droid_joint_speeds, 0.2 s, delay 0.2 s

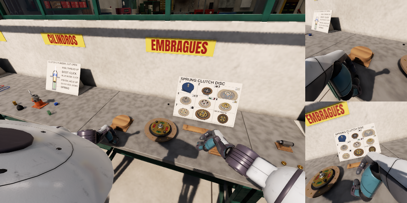R joints 128 90 -106 135 46 -36 105, 625 -289 120, 27 65 -71, 92 -39 0, 8, tips 24 38 133, 26 78 136, 8 54 93. L joints 91 67 -78 137 25 -76 126, 635 200 12, 31 -42 -85, -78 -62 2, 12, tips 24 -36 133, 26 -81 135, 9 -55 93. Torso joints 367. Base. Camera 113 -175 704, 80 20 -57, 23 -97 -2

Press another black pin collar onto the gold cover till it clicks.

[0.00, 0.00, 0.00, 0.00, 0.00, 0.00, 0.00, 0.93, 0.000, 0.000, 0.000, 0.000, 0.000, 0.000, 0.000, 0.000, 0.000, -0.02, -0.02, -0.02, -0.02, -0.03, 0.01, 0.01, 0.90, 0.000, 0.000, 0.000, 0.000, 0.000, 0.000, 0.000, 0.000, 0.000, -0.001, 0.000, 0.000, 0.00]
